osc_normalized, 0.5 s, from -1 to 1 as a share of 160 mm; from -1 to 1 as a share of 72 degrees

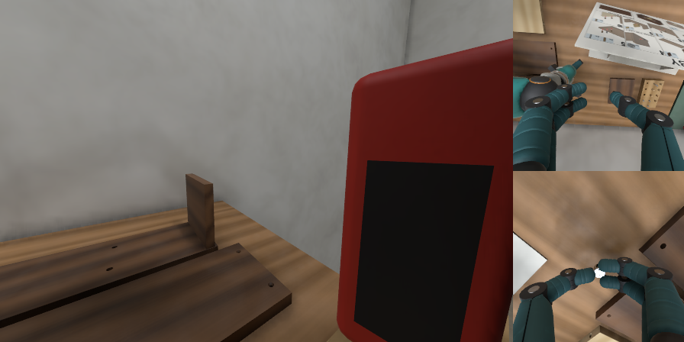R 407 197 35, 0 -1 -100, 68 -74 1, 4, tips 0 -13 129, 12 8 131, -12 9 130. L 376 310 323, 1 -1 -100, -1 100 -1, 31, tips 0 24 145, 12 -24 147, -12 -23 146. Base. Camera 173 -52 200, 82 -56 -14, -57 -83 0

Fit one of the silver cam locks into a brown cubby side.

[-0.049, -0.003, 0.130, 0.036, -0.005, 0.106, 1.00, 0.000, 0.000, 0.000, 0.000, 0.000, 0.000, 0.000, 0.000, 0.000, 0.038, -0.004, 0.001, -0.005, 0.003, -0.030, 0.30, 0.000, 0.042, 0.004, 0.000, -0.037, 0.000, 0.000, -0.047, 0.004, 0.000, 0.000, 0.000]
